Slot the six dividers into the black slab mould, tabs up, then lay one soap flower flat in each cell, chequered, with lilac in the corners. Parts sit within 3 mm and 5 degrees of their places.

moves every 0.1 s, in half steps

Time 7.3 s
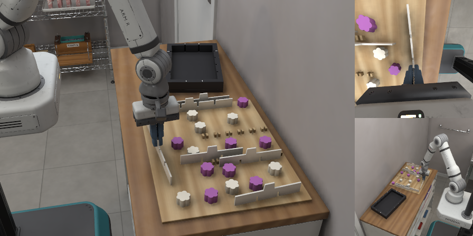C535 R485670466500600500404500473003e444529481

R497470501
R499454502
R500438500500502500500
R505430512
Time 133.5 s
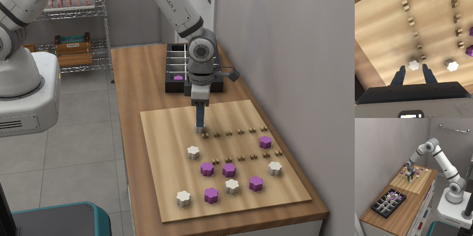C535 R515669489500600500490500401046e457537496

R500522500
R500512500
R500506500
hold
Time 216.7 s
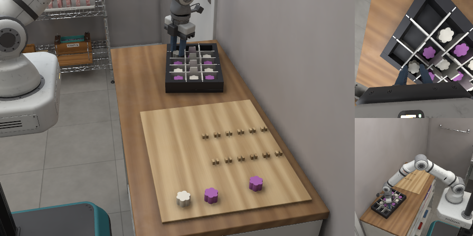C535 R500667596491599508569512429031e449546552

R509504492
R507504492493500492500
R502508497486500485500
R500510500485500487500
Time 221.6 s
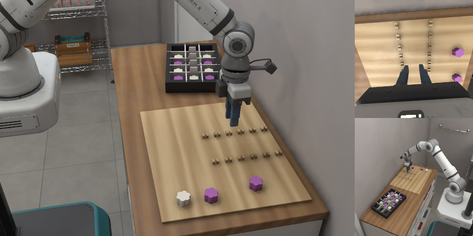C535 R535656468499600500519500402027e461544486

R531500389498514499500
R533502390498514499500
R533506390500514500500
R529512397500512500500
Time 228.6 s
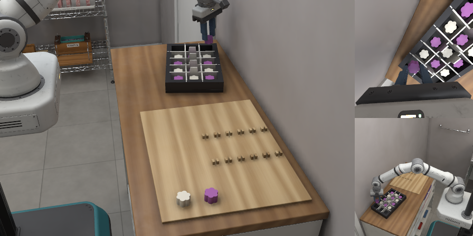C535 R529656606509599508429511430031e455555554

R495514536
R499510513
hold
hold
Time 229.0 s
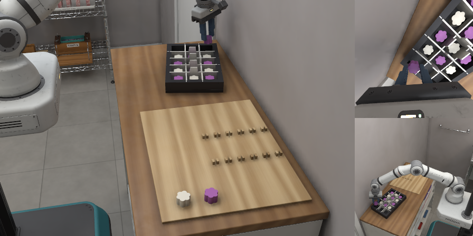C535 R529658610509599508429512431031e455558556

R498500499
hold
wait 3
R497512501
R497526501
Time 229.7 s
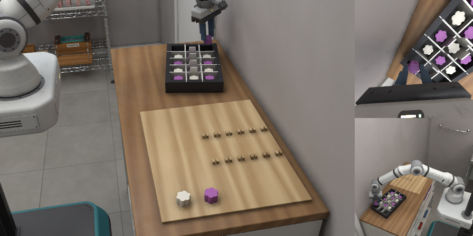C535 R528658609509599508429512431031e455559556

R497538501500498500500
R498538499
R498532499
R498524499
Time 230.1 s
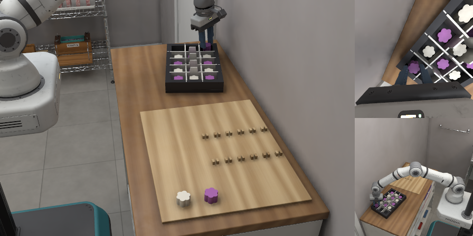C535 R528666609509599508429512430031e457562558

R496512495
R491504492499500502500
R494502494493500508500
R497508498486500513500
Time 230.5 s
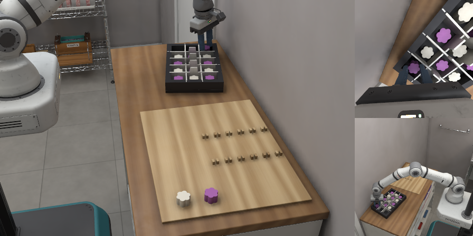C535 R527668609507600507429510430031e457563558

R498510499486500513500
R500510500491500508500
hold
hold
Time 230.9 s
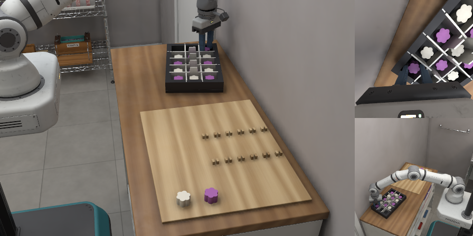C535 R527670609500600500429500430031e459570560

hold
hold
hold
R500500500500500500510
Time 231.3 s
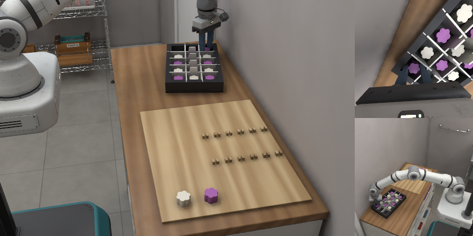C535 R527670609500600500429500430031e459570560

R500500500500500500503
hold
R500498500
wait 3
R500496500
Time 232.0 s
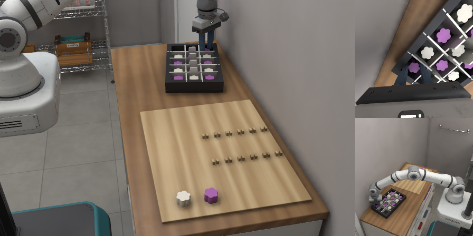C535 R527670609500600500429500430033e459570560

hold
hold
hold
R500496500500500500494
hold
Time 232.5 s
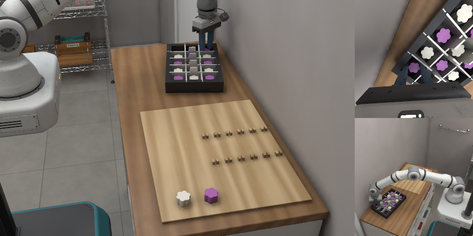C535 R527670609500600500429500430033e459570560

hold
hold
R498498499
R498496499
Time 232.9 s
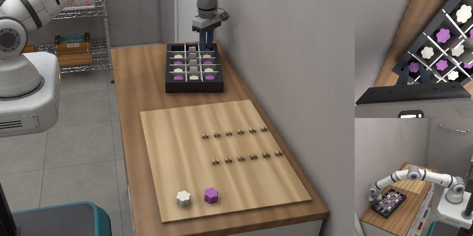C535 R527669609500600500429500430027e459570560

R497488501
R499478502
R497462489
R496444466500498500500
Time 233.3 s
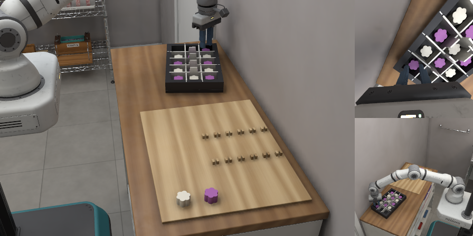C535 R527666609500600500429500430027e458567559

R493442436500496500500
R488460411500496500500
R487480394500496500500
R485492388499494502500
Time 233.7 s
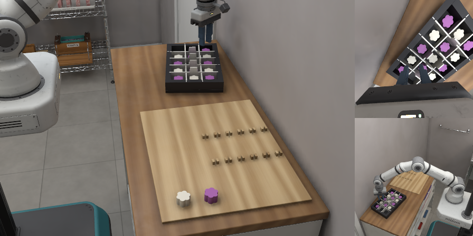C535 R525656592501600500431500428027e455552549

R484496385499494502500
R484500385500494500500
R486500386500494500500
R485500388
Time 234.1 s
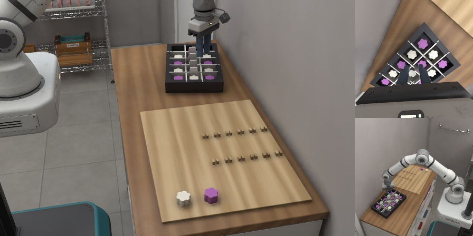C535 R522656568500600500434501425027e453541537

R485500388499496502500
R484498385499494502500
R484498385498494499500
R486498386498494499500
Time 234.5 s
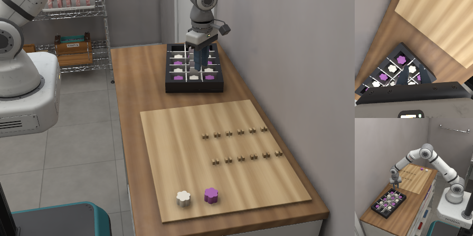C535 R518656544500600500437500422027e452535525

R485500388500494500500
R486498386499494502500
R486500386499494502500
R485498388498494499500
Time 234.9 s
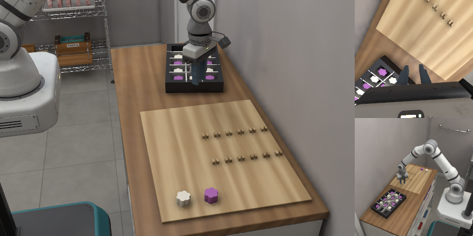C535 R515656521500600500441500420027e450531513

R485500388498494499500
R486498386
R486498386499496502500
R484500385500494500500
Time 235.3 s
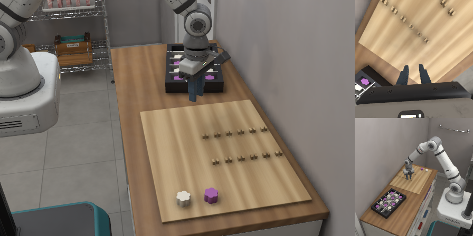C535 R512656498500600500443500418027e448529501

R483500387500494500500
R485500388500494500500
R486500386497494501500
R486500386497494501500
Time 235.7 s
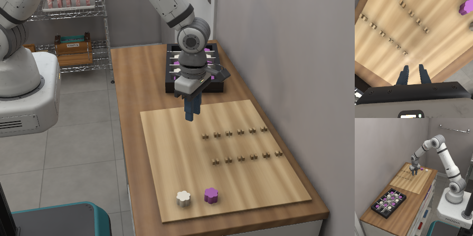C535 R509656477500600501447501415027e447529489

R486498386500494500500
R485498388500494500500
R486500386
R485500388497496501500
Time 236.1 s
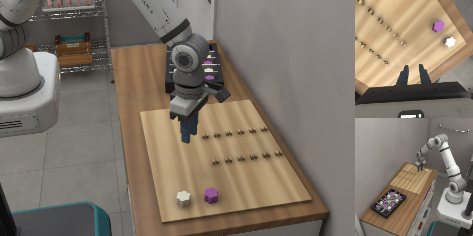C535 R505655451500600501451500413027e445531477

R485502388498494499500
R485506388500494500500
R486512395500496500500
R488522411
